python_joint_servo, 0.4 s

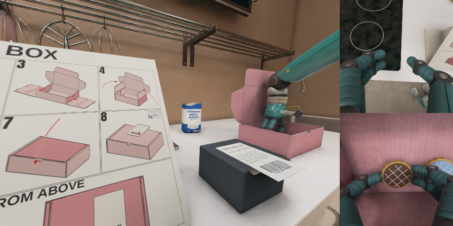R joints 84 119 -115 79 -61 62 77, 211 -719 919, -1 -1 -100, 36 93 -1, 49, tips 0 -32 133, 12 33 136, -12 33 136. L joints 132 111 -121 130 -93 45 -63, 441 328 1082, 61 -23 -76, -34 -94 1, 38, tips 0 28 145, 12 -27 146, -12 -27 147. Torso joints 482. Base. Head -46 8. Camera 173 -66 1097, 69 -71 -14, -72 -70 0
right.servo_j([1.468, 2.068, -2.003, 1.381, -1.067, 1.076, 1.348])
right.gripper.move(0.049)
right.move_thumb(0.000, -0.032, 0.133)
right.move_index(0.012, 0.033, 0.136)
right.move_middle(-0.012, 0.033, 0.136)
left.servo_j([2.303, 1.945, -2.116, 2.273, -1.631, 0.782, -1.104])
left.gripper.move(0.038)
left.move_thumb(0.000, 0.028, 0.145)
left.move_index(0.012, -0.027, 0.146)
left.move_middle(-0.012, -0.027, 0.147)
torso.move(0.482)
base.move(0.000, 0.000, 0.000)
head.move(-0.801, 0.140)

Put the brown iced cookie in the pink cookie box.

right.servo_j([1.470, 2.079, -1.986, 1.384, -1.077, 1.094, 1.351])
right.gripper.move(0.054)
right.move_thumb(0.000, -0.034, 0.137)
right.move_index(0.012, 0.037, 0.142)
right.move_middle(-0.012, 0.037, 0.141)
left.move_index(0.012, -0.028, 0.146)
left.move_middle(-0.012, -0.028, 0.147)
